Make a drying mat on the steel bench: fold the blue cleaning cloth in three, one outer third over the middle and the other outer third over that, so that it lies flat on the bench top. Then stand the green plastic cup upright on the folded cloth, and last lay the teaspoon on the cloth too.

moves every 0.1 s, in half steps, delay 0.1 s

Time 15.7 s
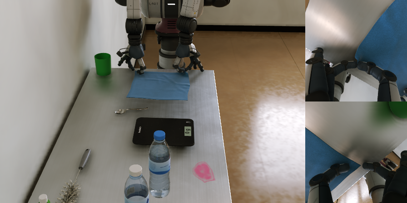C531 R481714679500600500438500578028t500476628i523602629m500522630r477602629e481579701 L539711671499600499413499451000t500511628i523414642m500496630r477423645e559580696

Rt500500501
hold
Rt500500501
hold
R500502500
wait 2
Rt500504501m500495500
Rt500504500
Rt500504500m500495500
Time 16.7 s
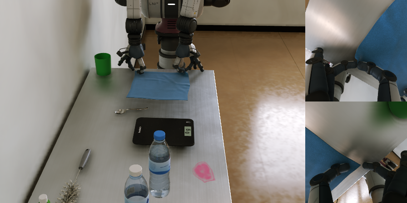C531 R481714678500600500437500578024t500478629i523602629m500520631r477602629e481579701 L539711671499600499413499451000t500511628i523414642m500496630r477423645e559580697

Rt500503500m500495500
R500504500m500495500
Rt500503500m500495500
R500502500m500495500
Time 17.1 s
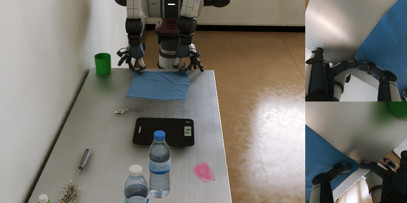C531 R481714678500600500438500578014t500482628i523602629m500514630r477602629e481579701 L539711671499600499413499451000t500511628i523414642m500496630r477423645e559580697

Rt500503501m500495500
Rt500503501m500495500
R500504500t500504501m500495500
Rt500504500m500495500
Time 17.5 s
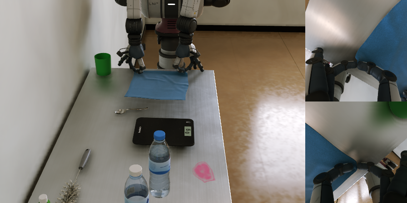C531 R481714678500600500437500578007t500485628i523602629m500509630r477602629e481579701 L539711671499600499413499451000t500511628i523414642m500496630r477423645e559580697

Rt500504500m500495500
R498502501t500504501m500495500
Rt500499501m500495500
R500504500t500501500m500498499
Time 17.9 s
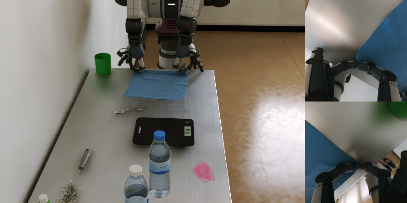C531 R481714678500600500437500578000t500488629i523602629m500505631r477602629e481579701 L539711671499600499413499451000t500511628i523414642m500496630r477423645e559580697

Rt500504498i500498502m500494496r500498502
R500504500t500506497i500496504m500491494r500496504
Rt500507497i500494505m500489493r500494505
Ri500494505r500494505
Ri500494505r500494505
